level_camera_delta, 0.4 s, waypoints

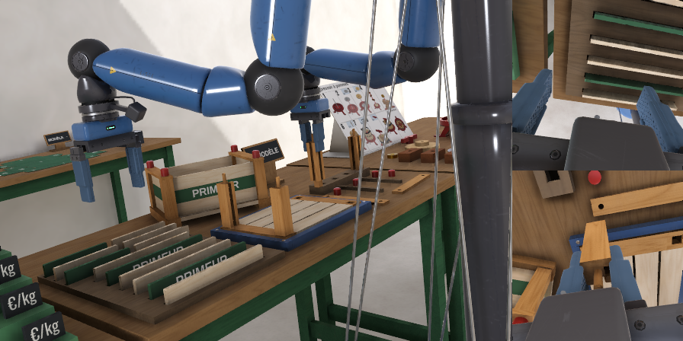R 121 246 1497, 1 100 1, 74 0 -68, 27. L -281 193 1002, 0 100 0, 69 0 73, 94. Base. Camera 383, -2 19 98, 99 13 0

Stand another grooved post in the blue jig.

R445506474499500501474 L500500500 B500500500
